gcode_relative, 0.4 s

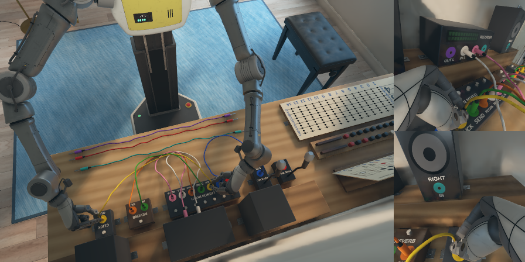R 724 -390 90, 10 65 -75, 98 -21 -5, 0, tips 17 40 134, 18 56 136, 7 48 69, -11 45 61. L 718 79 85, -30 -66 -69, -92 40 1, 0, tips 17 -41 133, 18 -60 135, 7 -47 74, -11 -44 66. Base. Camera 947 -97 1074, -44 16 -88, 28 96 4

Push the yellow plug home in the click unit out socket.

T1 G91 G1 X0.1 Y0.6 Z-7.7
T1 M100 (ring) -0.5 1.0 -0.3
T2 G91 G1 X-0.1 Y-0.3 Z-8.0 A0.0 B0.0 C0.0 S0.1
